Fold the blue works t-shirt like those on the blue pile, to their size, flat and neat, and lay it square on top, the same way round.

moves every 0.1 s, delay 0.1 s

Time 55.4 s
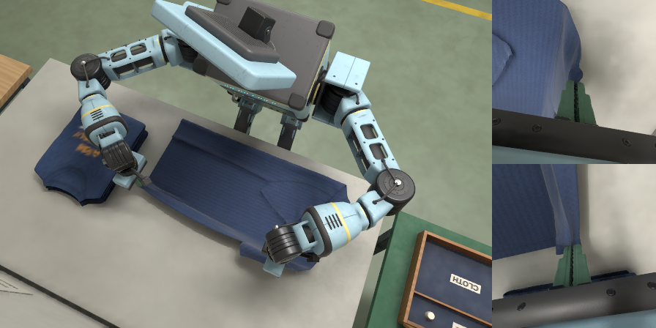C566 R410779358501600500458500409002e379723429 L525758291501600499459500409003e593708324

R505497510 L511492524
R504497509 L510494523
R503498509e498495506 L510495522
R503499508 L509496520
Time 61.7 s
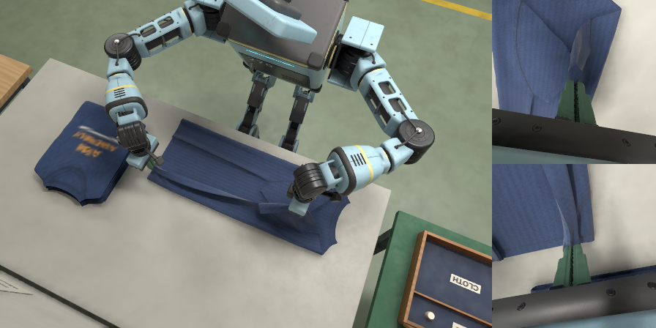C566 R418780375500600500459500409002e401723451 L543760331500600500459500409003e614709360

R504507509 L509519521e514505505
R504508508 L508520519
R503508507 L507521518
R503508506 L506522516
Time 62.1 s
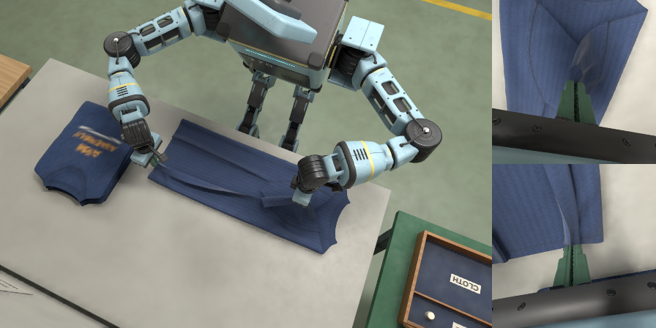C566 R420783379500600500459500409002e400724453 L547768340500600500459500409003e620712363

R502508505 L505522513
R502509504 L504522511
R501509504 L504522508
R501508503 L502521506
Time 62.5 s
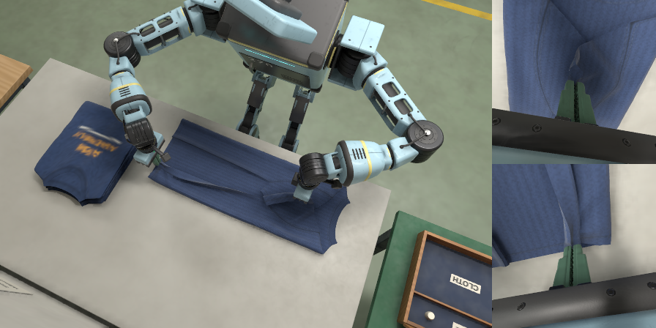C566 R421787381500600500459500409002e399726455 L549777346500600500459500409003e624716364

R501507502 L501520505
R501507501 L501519504
R501506500 L501516502
R500505500 L500513501e500503500
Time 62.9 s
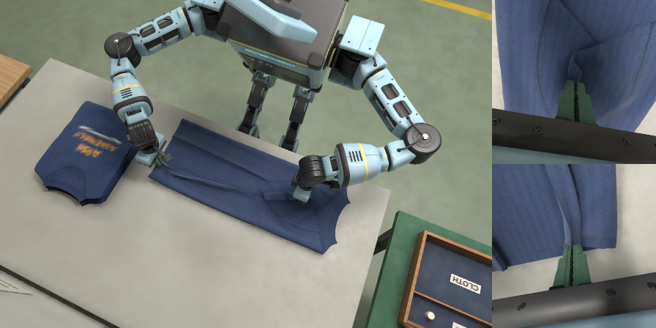C566 R421790382500600500459500409002e399727456 L550786348500600500459500409003e624720364

R500503500 L499507500e498500499
Re499497500 L500502500e500499500
hold
hold
